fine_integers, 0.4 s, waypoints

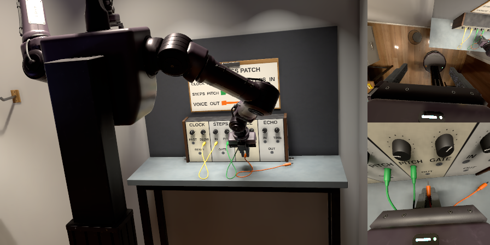R 589 -335 60, 54 -1 -84, -1 -100 1, 10. L 465 172 578, 0 0 -100, 0 -100 0, 110. Base. Camera -1041 -566 640, 93 28 -24, 26 -96 -10
58885,-33484,5957,30068,-65,8852,1025,46469,17184,57832,-31404,-1,37,11000,0,0,0

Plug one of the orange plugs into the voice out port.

59194,-33514,5548,30059,-105,8868,13,46336,17175,57882,-31417,-1,15,11000,47,-5,5
